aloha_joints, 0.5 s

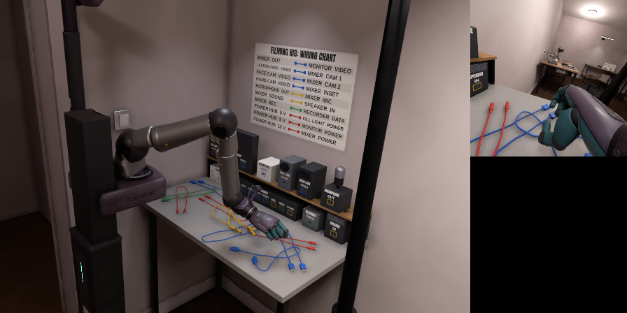R joints 59 70 23 107 30 -68 4, 437 -404 77, 42 -36 -83, -8 -93 36, 16, tips 17 25 106, 17 69 108, 7 44 74, -10 40 66, -22 39 59. Torso joints 790. Base. Camera -594 -1186 858, 66 67 -34, 72 -69 5
[1.030, 1.213, 0.397, 1.870, 0.517, -1.192, 0.077, 0.17, 0.017, 0.025, 0.106, 0.017, 0.069, 0.108, 0.007, 0.044, 0.074, -0.010, 0.040, 0.066, -0.022, 0.039, 0.059, 0.790, 0.000, 0.000, 0.000]

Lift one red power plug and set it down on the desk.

[0.808, 1.491, 0.738, 1.031, 1.386, -1.445, -0.256, 0.17, 0.017, 0.025, 0.106, 0.017, 0.069, 0.108, 0.007, 0.044, 0.074, -0.010, 0.040, 0.066, -0.021, 0.039, 0.059, 0.790, 0.000, 0.000, 0.000]
